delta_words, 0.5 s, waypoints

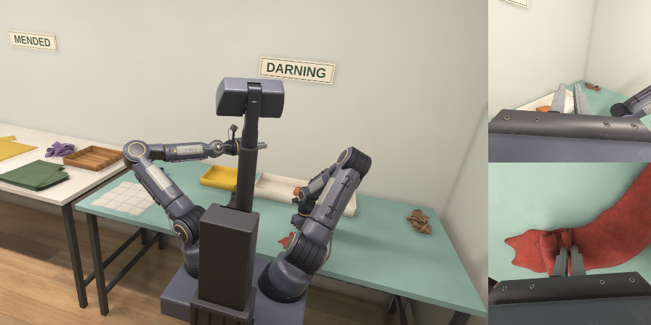R 325 844 1151, 0 100 0, 87 0 49, 6. L 120 464 1288, 92 0 40, 40 0 -92, 13. Base. Camera 861, 3 40 92, 100 -8 0

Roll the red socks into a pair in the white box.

R right 8 up 55 away 9 tipaway 0 L away 1 B500500500
